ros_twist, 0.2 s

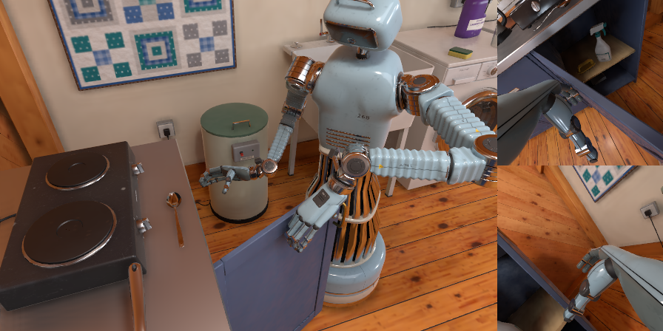R 275 -473 595, 96 -9 -26, -9 -100 0, 99, tips 16 31 129, 25 147 127, 6 147 127, -12 147 123, -27 150 106. L 497 13 787, -36 20 -91, -69 60 40, 108, tips 16 -23 126, 25 -155 127, 6 -155 127, -11 -156 122, -28 -156 103. Camera 1170 177 1512, -70 -38 -60, -46 89 -3

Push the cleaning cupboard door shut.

right_twist: {linear: {x: 0.001, y: 0.001, z: 0.000}, angular: {x: 0.00, y: 0.00, z: 0.00}}
right_gripper: {position: 0.100}
right_thumb: {thumb_x: 0.000, thumb_y: 0.000, thumb_z: 0.000}
right_index: {index_x: 0.000, index_y: 0.000, index_z: 0.000}
right_middle: {middle_x: 0.000, middle_y: 0.000, middle_z: 0.000}
right_ring: {ring_x: 0.000, ring_y: 0.000, ring_z: 0.000}
right_little: {little_x: 0.000, little_y: 0.000, little_z: 0.000}
left_twist: {linear: {x: -0.065, y: -0.186, z: -0.005}, angular: {x: -0.12, y: 0.30, z: 0.32}}
left_gripper: {position: 0.108}
left_thumb: {thumb_x: 0.000, thumb_y: 0.000, thumb_z: 0.000}
left_index: {index_x: 0.000, index_y: 0.000, index_z: 0.000}
left_middle: {middle_x: 0.000, middle_y: 0.000, middle_z: 0.000}
left_ring: {ring_x: 0.000, ring_y: 0.000, ring_z: 0.000}
left_little: {little_x: 0.000, little_y: 0.000, little_z: 0.000}
